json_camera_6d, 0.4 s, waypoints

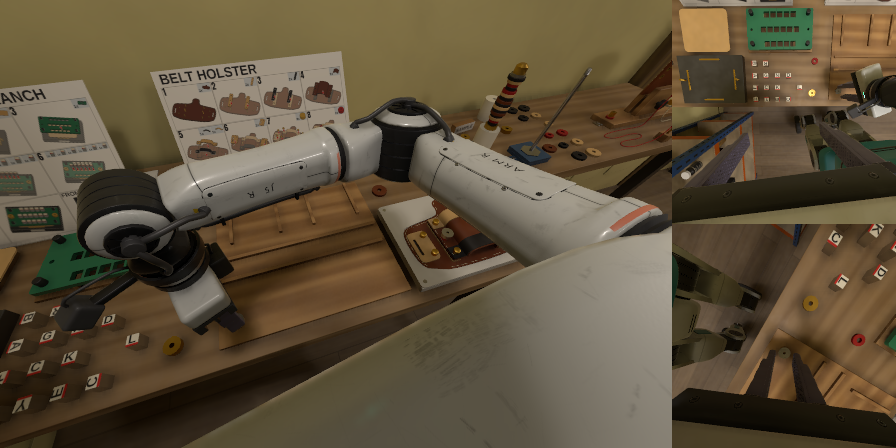R -178 151 419, 0 61 79, -65 -60 47, 31. L -378 97 124, 0 62 79, 90 -34 27, 128. Base. Head -25 52. Camera 472, 0 -62 -79
{"right": {"position": [-0.178, 0.151, 0.419], "rotation": [-0.764, 0.509, -0.396, -0.645, -0.602, 0.471], "gripper": 0.031}, "left": {"position": [-0.378, 0.097, 0.124], "rotation": [-0.430, -0.711, 0.557, 0.903, -0.338, 0.265], "gripper": 0.128}, "base": [0.000, 0.000, 0.000], "head": [-0.443, 0.906]}

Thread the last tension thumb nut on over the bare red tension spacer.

{"right": {"position": [-0.178, 0.168, 0.443], "rotation": [-0.759, 0.512, -0.401, -0.651, -0.599, 0.467], "gripper": 0.035}, "left": {"position": [-0.378, 0.097, 0.124], "rotation": [-0.430, -0.711, 0.557, 0.903, -0.339, 0.265], "gripper": 0.128}, "base": [0.000, 0.000, 0.000], "head": [-0.441, 0.904]}
